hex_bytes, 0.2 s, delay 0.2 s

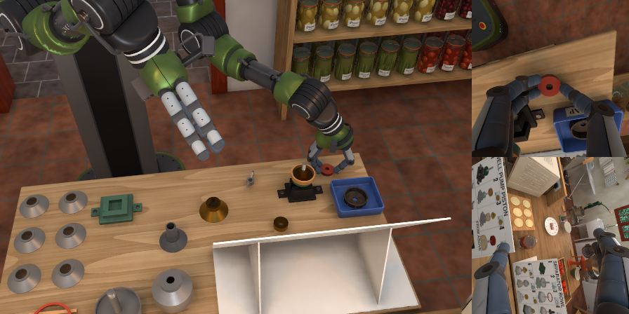R -38 485 459, 55 57 -61, -1 -73 -69, 126, tips 0 -75 146, 12 74 147, -12 74 147. L 233 952 814, 0 100 0, 98 0 -22, 28, tips 0 23 145, 12 -22 146, -12 -22 146. Camera 968, -1 74 67, 100 1 0

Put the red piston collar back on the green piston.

8047FF8048008008000008008008008008008008008008007FE809718800800800E5D800800800800800800800800800
